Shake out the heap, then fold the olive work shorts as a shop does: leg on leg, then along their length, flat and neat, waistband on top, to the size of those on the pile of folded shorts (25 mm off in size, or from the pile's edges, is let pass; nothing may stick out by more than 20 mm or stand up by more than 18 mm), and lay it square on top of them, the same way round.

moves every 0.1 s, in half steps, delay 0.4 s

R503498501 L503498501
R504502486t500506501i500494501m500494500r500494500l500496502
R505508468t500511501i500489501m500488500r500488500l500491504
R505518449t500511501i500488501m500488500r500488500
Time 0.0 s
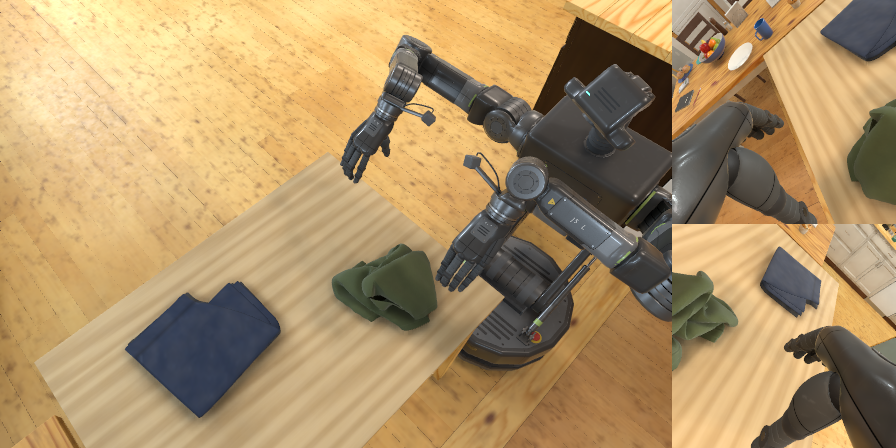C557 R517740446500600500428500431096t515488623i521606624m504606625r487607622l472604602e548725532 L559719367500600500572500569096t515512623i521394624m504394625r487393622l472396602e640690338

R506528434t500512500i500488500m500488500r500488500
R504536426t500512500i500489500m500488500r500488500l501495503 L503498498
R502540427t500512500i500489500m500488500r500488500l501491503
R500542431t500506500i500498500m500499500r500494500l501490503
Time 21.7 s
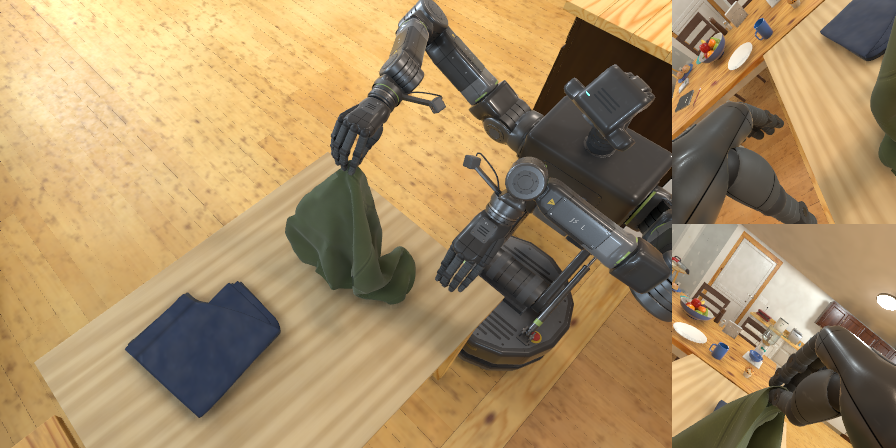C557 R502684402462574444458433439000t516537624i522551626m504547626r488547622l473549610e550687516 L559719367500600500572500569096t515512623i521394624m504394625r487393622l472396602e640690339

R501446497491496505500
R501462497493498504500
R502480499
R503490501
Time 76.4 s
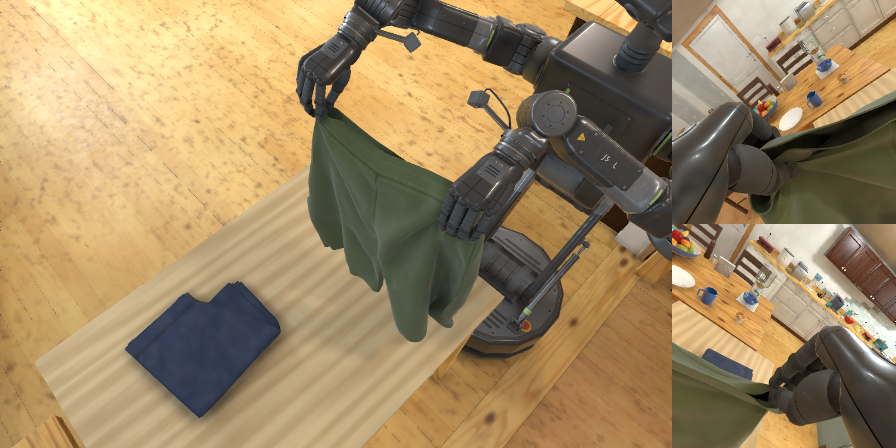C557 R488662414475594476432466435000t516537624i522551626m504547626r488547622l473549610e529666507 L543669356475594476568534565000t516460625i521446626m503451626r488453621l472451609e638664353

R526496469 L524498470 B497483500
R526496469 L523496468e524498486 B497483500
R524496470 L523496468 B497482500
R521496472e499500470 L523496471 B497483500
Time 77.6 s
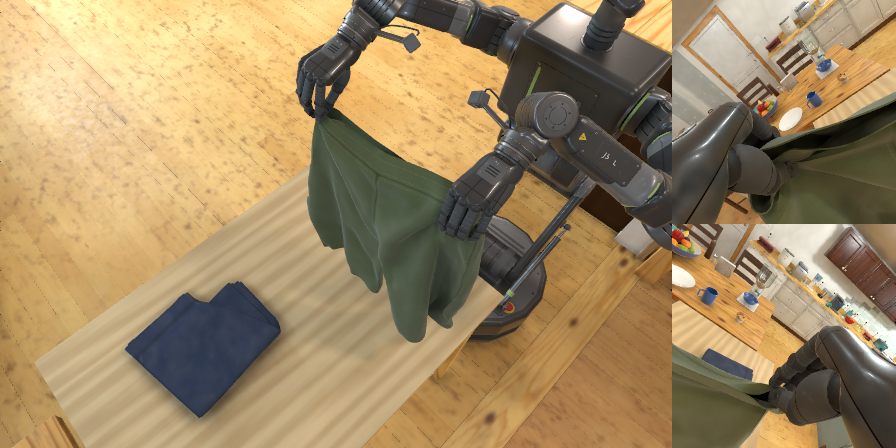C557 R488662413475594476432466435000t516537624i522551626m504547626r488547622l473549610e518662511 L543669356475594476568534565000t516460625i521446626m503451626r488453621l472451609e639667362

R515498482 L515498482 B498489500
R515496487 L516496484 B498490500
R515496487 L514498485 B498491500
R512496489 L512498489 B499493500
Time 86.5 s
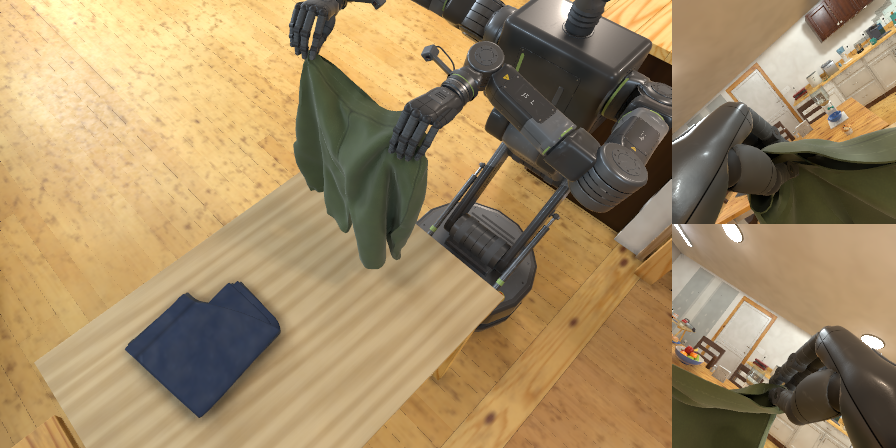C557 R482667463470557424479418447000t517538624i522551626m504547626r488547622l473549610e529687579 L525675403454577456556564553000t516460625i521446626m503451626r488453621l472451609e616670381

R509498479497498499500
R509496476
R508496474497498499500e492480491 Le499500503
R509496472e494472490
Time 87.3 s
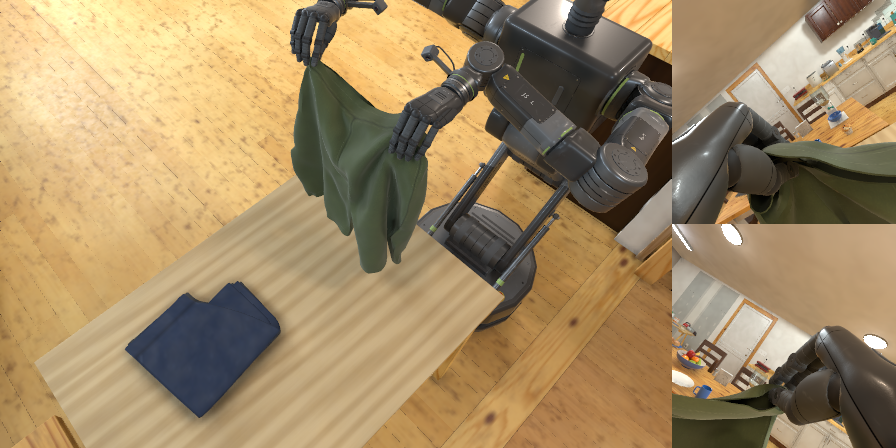C557 R483667456472556422479417448000t517538624i522551626m504547626r488547622l473549610e527682576 L525674403454577456556564553000t516460625i521446626m503451626r488453621l472451609e616670381

Re511458499
R504496500501500502500e513460502
R504498507e517460506
R502498515501500502500e523458508
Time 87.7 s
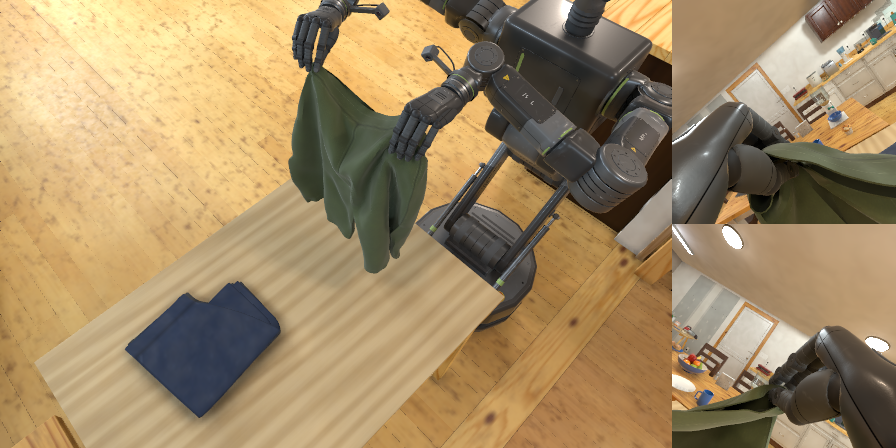C557 R485667452472555421480417449000t517538624i522551626m504547626r488547622l473549610e527674574 L525675403454577456556564553000t516460625i521446626m503451626r488453621l472451609e615670381

R498498522503502501500e525464511
R496496525e526468513
R497498527503502501500e526472513
R497500527503502501500
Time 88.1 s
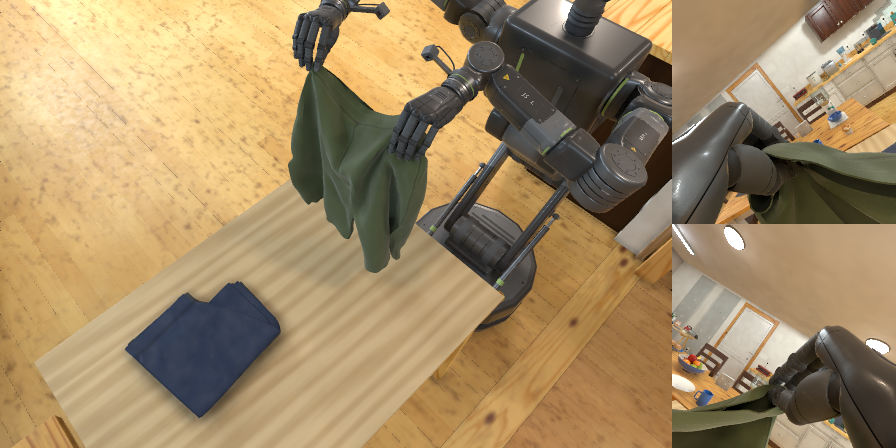C557 R484667454472555422481417448000t517538624i522551626m504547626r488547622l473549610e531667575 L525675403454577456556564553000t516460625i521446626m503451626r488453621l472451609e615670381

R499498526503502501500
R498500522502502499500
R500498516
R500498509
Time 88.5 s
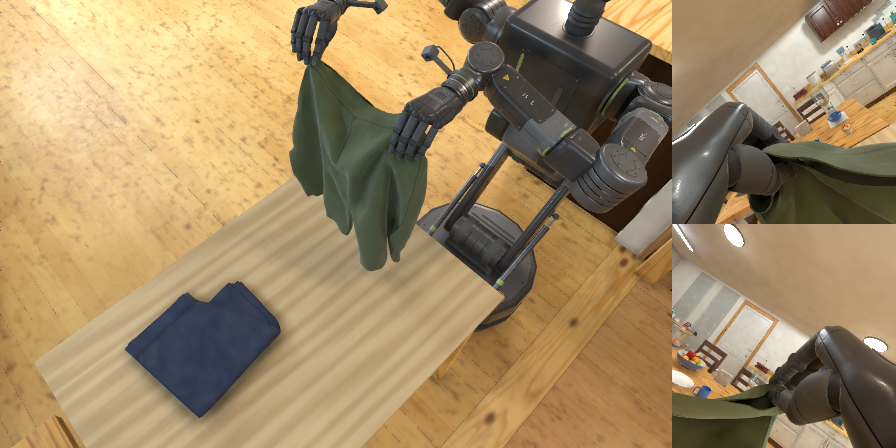C557 R483667459471557423480418447000t517538624i522551626m504547626r488547622l473549610e536661578 L525675403454577456556564553000t516460625i521446626m503451626r488453621l472451609e615670381

hold
hold
R503498498
hold
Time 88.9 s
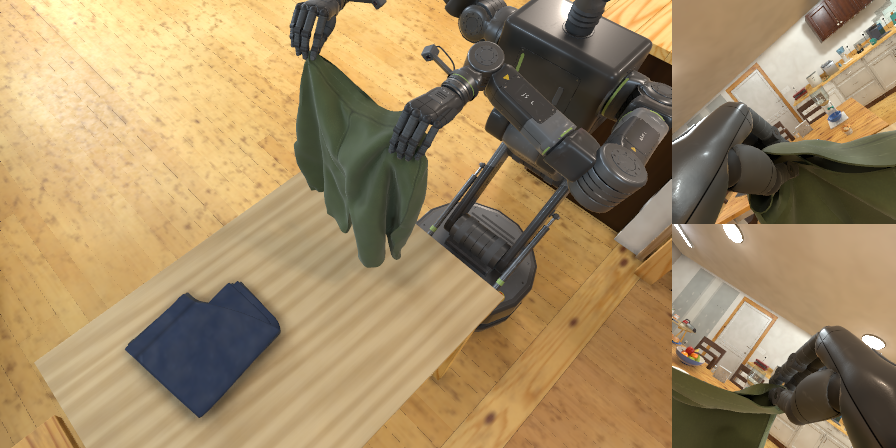C557 R482667463470557423479418447000t517538624i522551626m504547626r488547622l473549610e539658580 L525675403454577456556564553000t516460625i521446626m503451626r488453621l472451609e615670381

hold
hold
hold
hold
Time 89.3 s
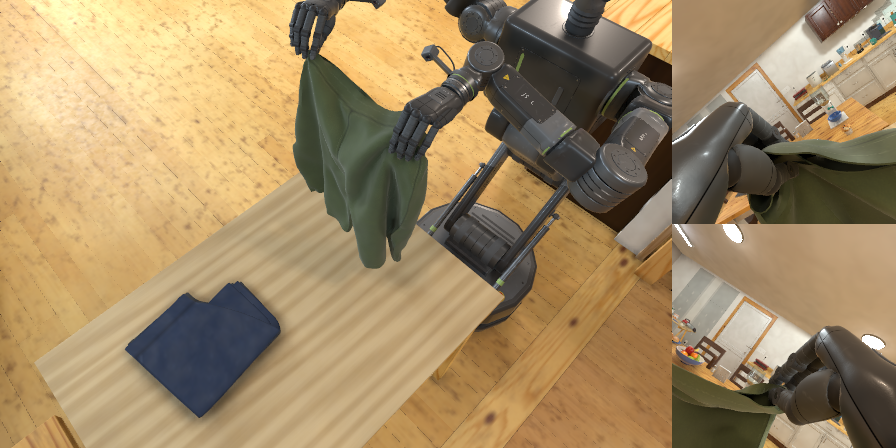C557 R482667463470557424479418447000t517538624i522551626m504547626r488547622l473549610e539658580 L525675403454577456556564553000t516460625i521446626m503451626r488453621l472451609e615670381

hold
hold
hold
hold
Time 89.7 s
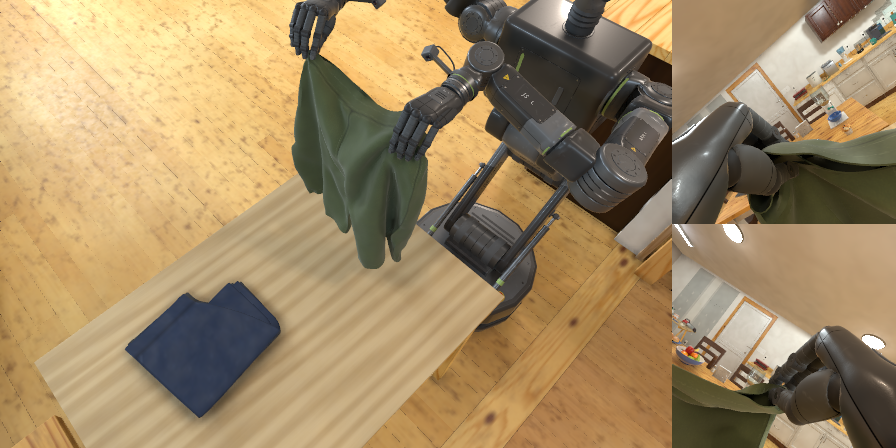C557 R482667463470557424479418447000t517538624i522551626m504547626r488547622l473549610e539658580 L525675403454577456556564553000t516460625i521446626m503451626r488453621l472451609e615670381

hold
hold
hold
hold
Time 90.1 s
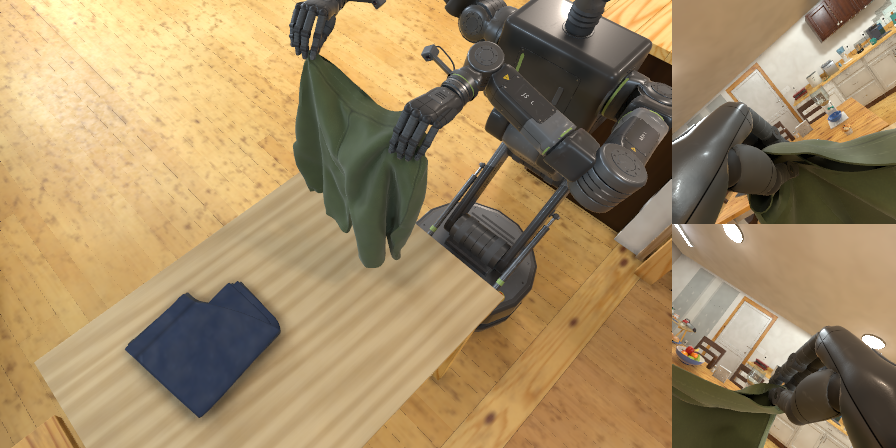C557 R482667463470557424479418447000t517538624i522551626m504547626r488547622l473549610e539658580 L525675403454577456556564553000t516460625i521446626m503451626r488453621l472451609e615670381

hold
hold
hold
hold
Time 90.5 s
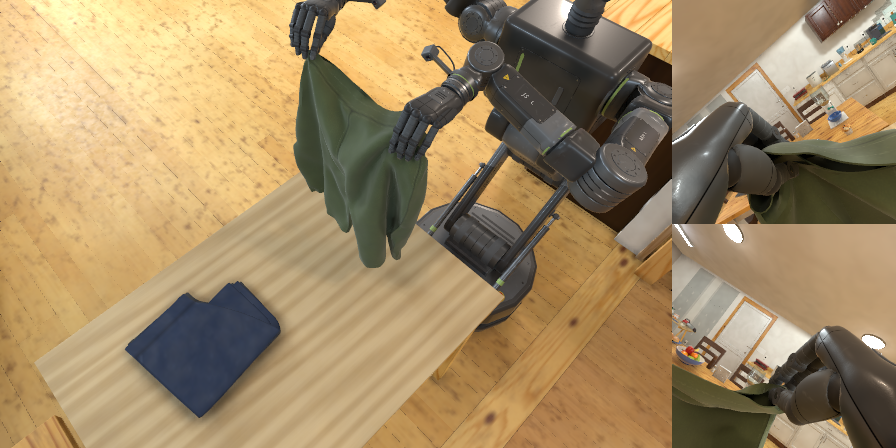C557 R482667463470557424479418447000t517538624i522551626m504547626r488547622l473549610e539658580 L525675403454577456556564553000t516460625i521446626m503451626r488453621l472451609e615670381

hold
hold
hold
Re495514503
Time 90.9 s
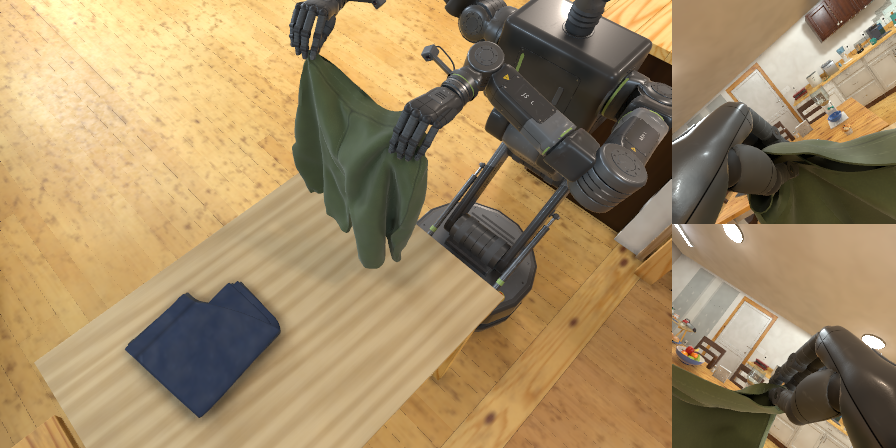C557 R482667463470557424479418447000t517538624i522551626m504547626r488547622l473549610e539658580 L525675403454577456556564553000t516460625i521446626m503451626r488453621l472451609e615670381

Re491524505
hold
Re495518503
hold
Re495516503
hold
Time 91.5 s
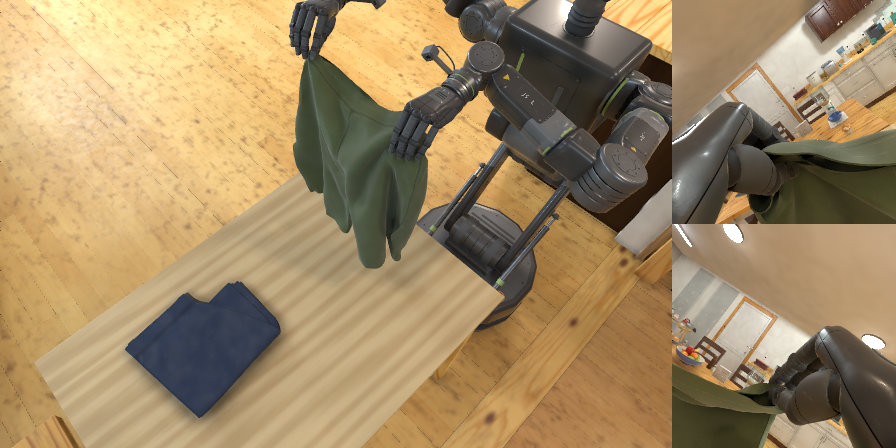C557 R482667463470557424479418447000t517538624i522551626m504547626r488547622l473549610e538661580 L525675403454577456556564553000t516460625i521446626m503451626r488453621l472451609e615670381

Re497512502
Re497514502
hold
Re497512502
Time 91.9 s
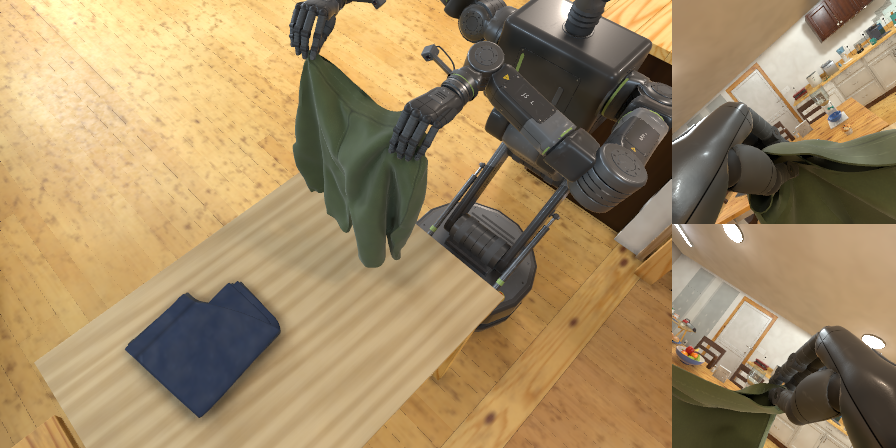C557 R482667463470557424479418447000t517538624i522551626m504547626r488547622l473549610e537664581 L525674403454577456556564553000t516460625i521446626m503451626r488453621l472451609e615670381

hold
Re495518503
hold
Re496514500
